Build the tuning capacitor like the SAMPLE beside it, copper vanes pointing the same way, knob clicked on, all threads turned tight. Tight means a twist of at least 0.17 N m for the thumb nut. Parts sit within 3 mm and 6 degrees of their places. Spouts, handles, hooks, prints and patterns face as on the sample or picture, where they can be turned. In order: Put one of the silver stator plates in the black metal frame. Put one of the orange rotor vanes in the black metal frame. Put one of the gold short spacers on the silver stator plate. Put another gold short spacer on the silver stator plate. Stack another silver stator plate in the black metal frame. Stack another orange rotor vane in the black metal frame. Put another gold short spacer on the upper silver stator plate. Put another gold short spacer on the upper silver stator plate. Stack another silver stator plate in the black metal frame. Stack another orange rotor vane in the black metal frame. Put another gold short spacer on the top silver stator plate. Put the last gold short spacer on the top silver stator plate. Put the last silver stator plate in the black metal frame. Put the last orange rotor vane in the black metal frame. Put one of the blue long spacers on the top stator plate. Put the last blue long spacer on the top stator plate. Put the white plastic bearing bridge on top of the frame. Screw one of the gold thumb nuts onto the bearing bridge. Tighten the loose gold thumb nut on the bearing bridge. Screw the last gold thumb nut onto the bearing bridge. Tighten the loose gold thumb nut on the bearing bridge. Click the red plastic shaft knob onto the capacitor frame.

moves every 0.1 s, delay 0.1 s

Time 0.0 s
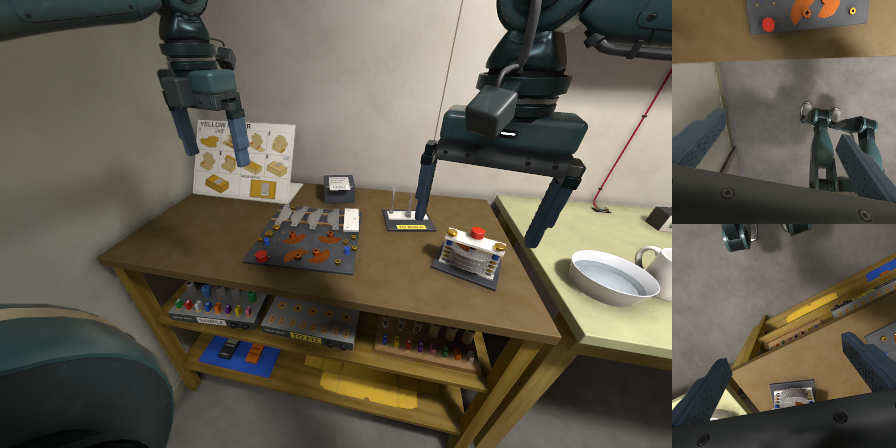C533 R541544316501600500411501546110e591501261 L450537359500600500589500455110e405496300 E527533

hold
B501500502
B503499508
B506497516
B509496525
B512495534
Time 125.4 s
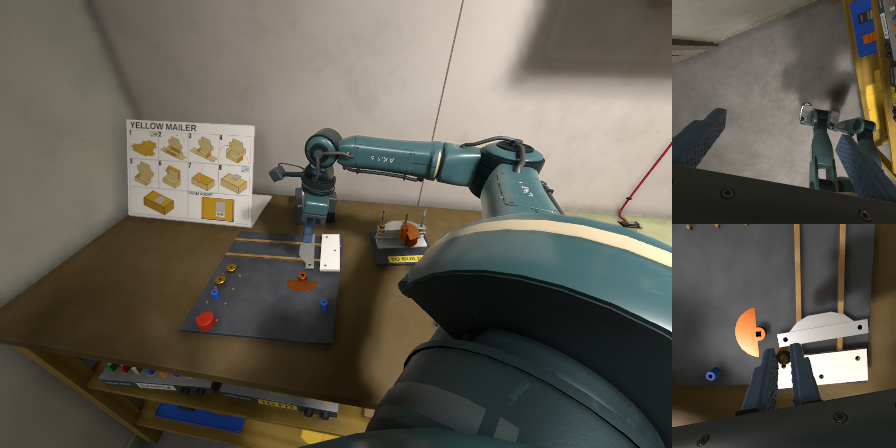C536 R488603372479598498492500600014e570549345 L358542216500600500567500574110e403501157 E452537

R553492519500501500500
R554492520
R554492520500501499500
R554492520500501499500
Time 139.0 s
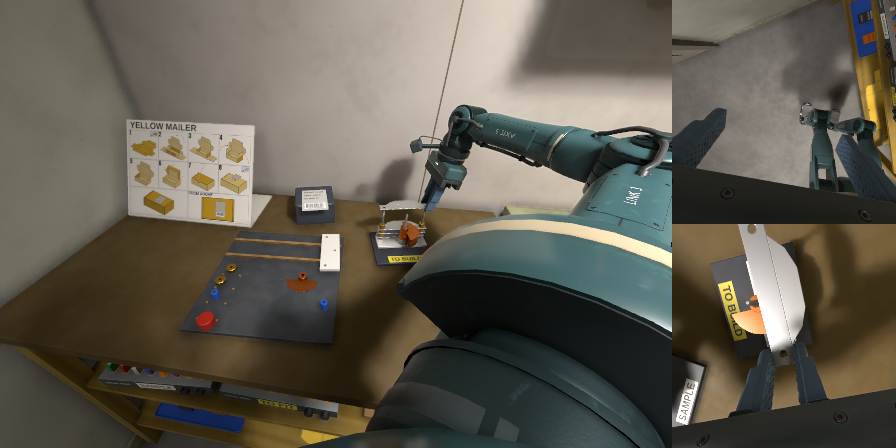C536 R559600397480598499495501600020e593541325 L358542216500600500567500574110e403501157 E452537

hold
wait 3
R498499501
hold
hold
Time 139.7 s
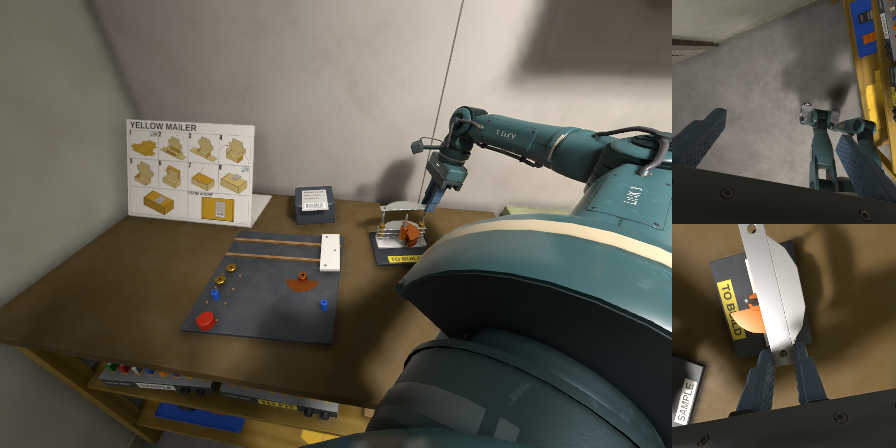C536 R559600397480598499495501600020e593541326 L358542216500600500567500574110e403501157 E452537

hold
hold
R500501500500500499500
hold
R500503499500501499500
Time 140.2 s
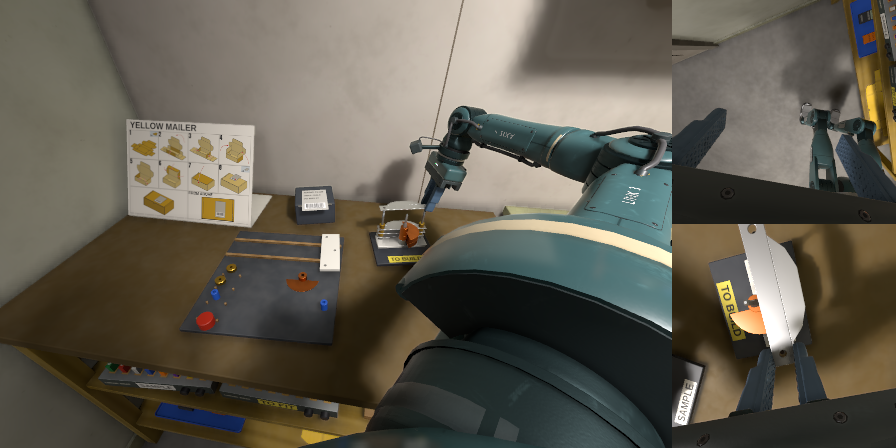C536 R559600397481598499495501600020e593541326 L358542216500600500567500574110e403501157 E452537

R501504499
R501505500
R500506500
R499506500
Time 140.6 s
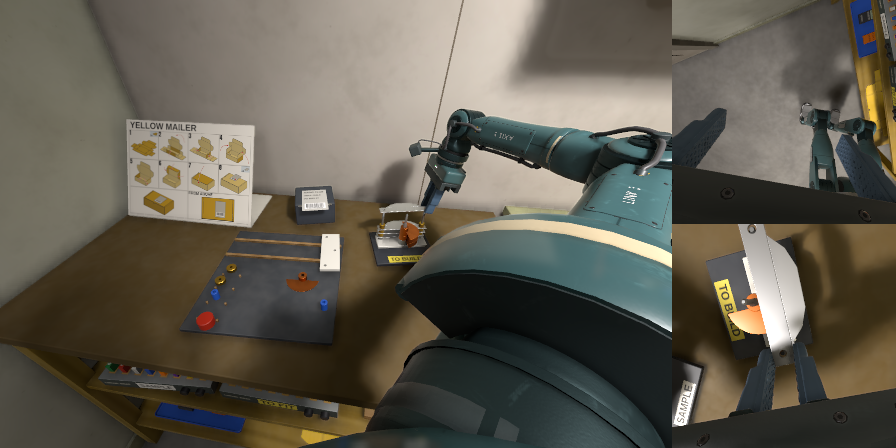C536 R559602397481598499496501600020e593541326 L358542216500600500567500574110e403501157 E452537

R500506500
R500505500
R500505500
R500505500
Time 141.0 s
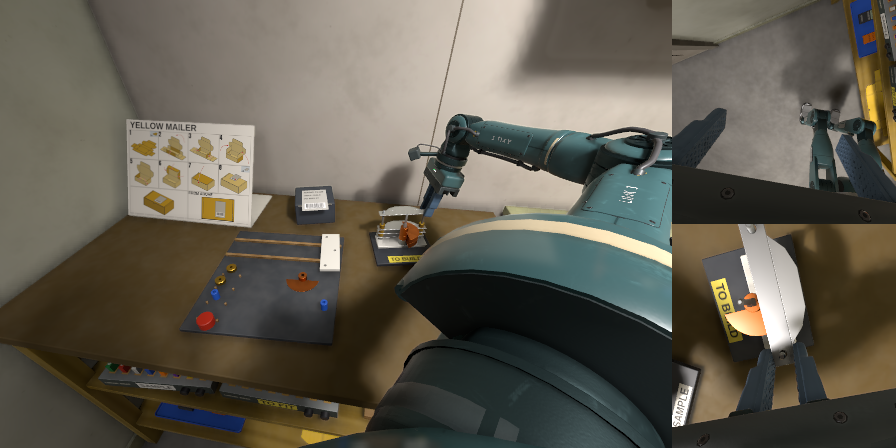C536 R559605397481598499496501600020e593541326 L358542216500600500567500574110e403501157 E452537

R500506500
R500506500
R500505500
R500505500
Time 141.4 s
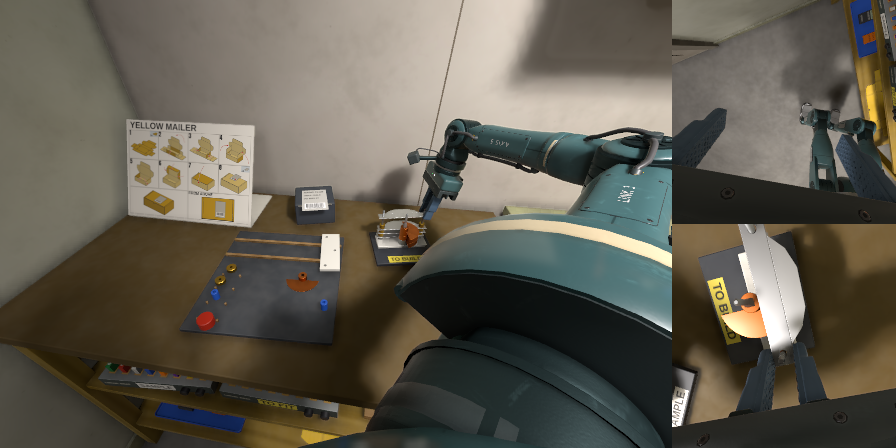C536 R559607397481598499496501600020e592541326 L358542216500600500567500574110e403501157 E452537

R500506500
R500506500
R500505500
R500505500
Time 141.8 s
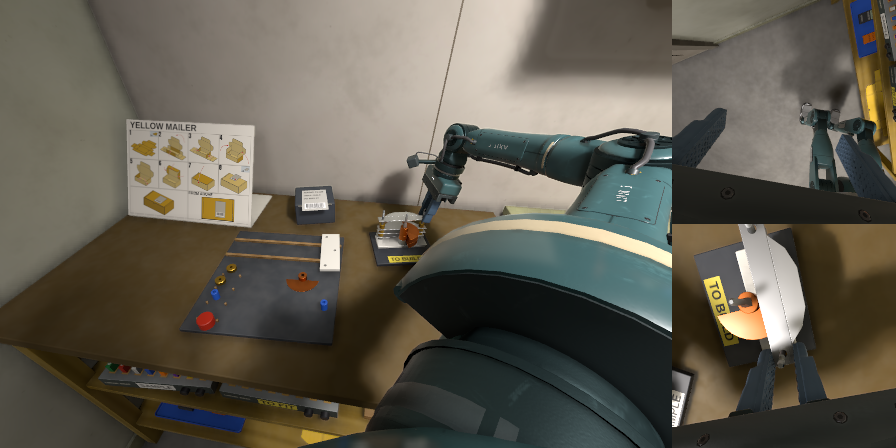C536 R559610397481598499496501600020e592541326 L358542216500600500567500574110e403501157 E452537

R500506500
R500506500
R500505500
R500505500
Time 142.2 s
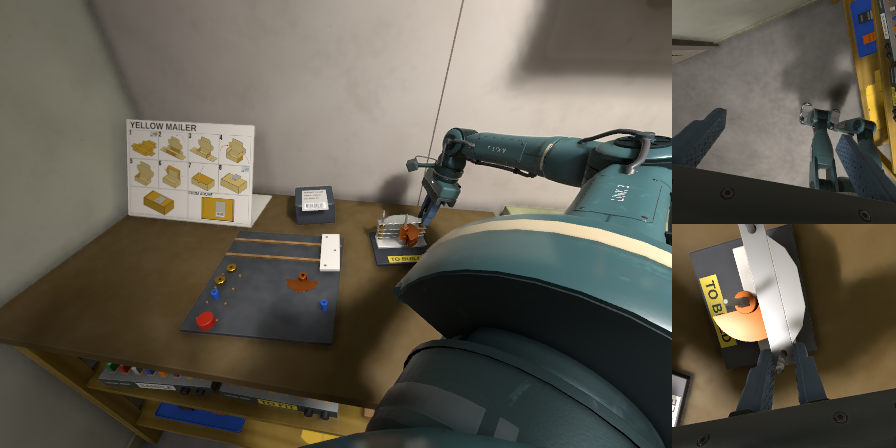C536 R559612397481598499496501600020e592541327 L358542216500600500567500574110e403501157 E452537

R500505500
hold
hold
R500501500
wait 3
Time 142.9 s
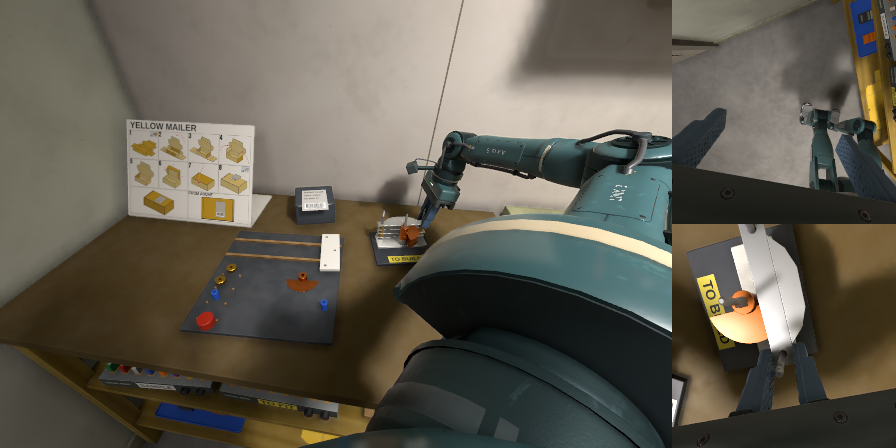C536 R559613397481598499496500600020e592542327 L358542216500600500567500574110e403501157 E452537

R500501500500499498500
hold
R500502500
R500502500500500499500
hold
R501501500500500499510
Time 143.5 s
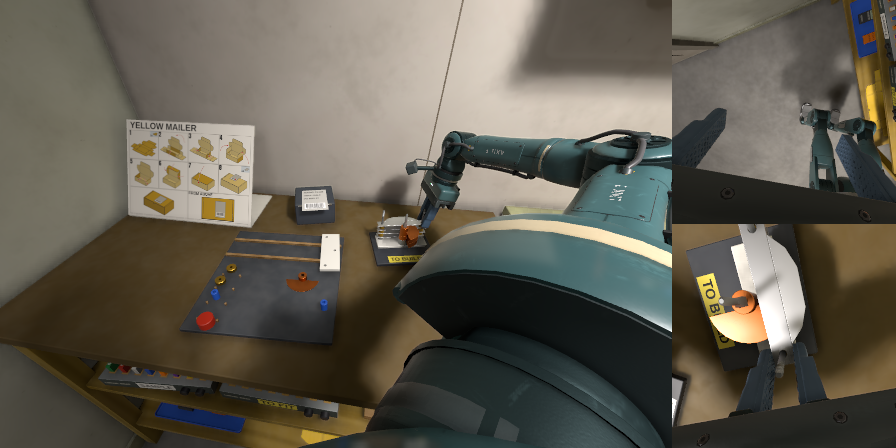C536 R559613397481598499495500600020e592542327 L358542216500600500567500574110e403501157 E452537

R500501500500500499507
R500499500
R500492500
R500483500e503502498
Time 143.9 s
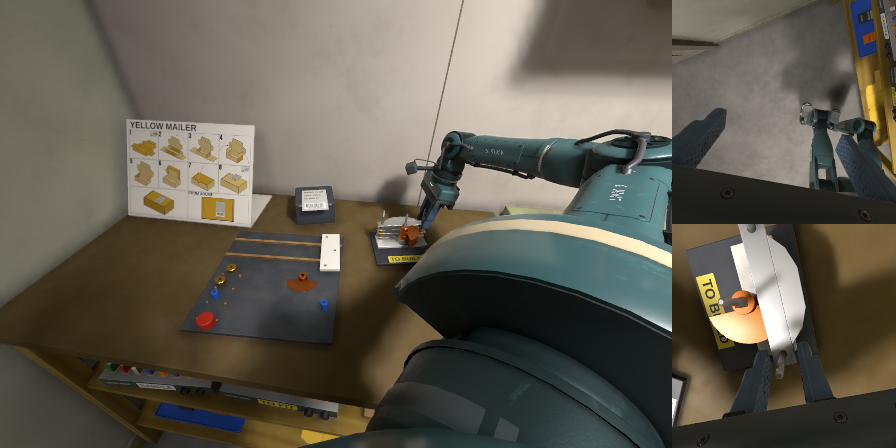C536 R559612396482598499495501600027e592541327 L358542216500600500567500574110e403501157 E452537

R499468500
R495458498
R479466490500503500500
R462482483500507500506
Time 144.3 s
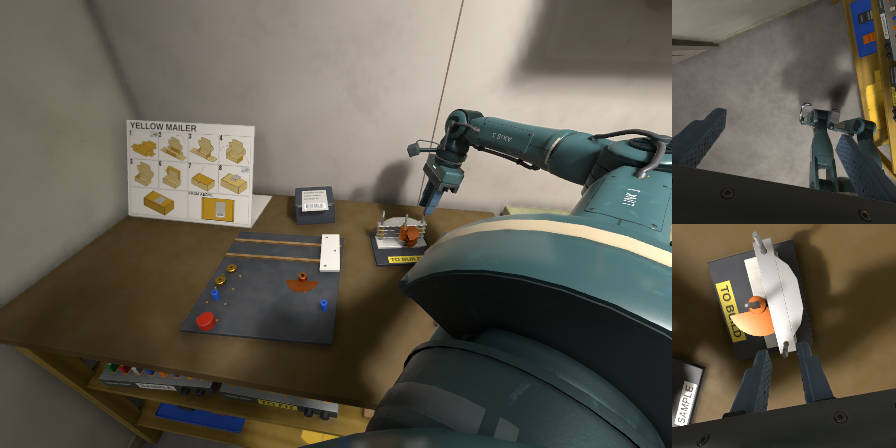C536 R555598395482598499497500600027e593542325 L358543216500600500567500574110e403501157 E452537

R452496478500514500500
R450504477500521501500
R450508477500526501500
R450509477500529501500
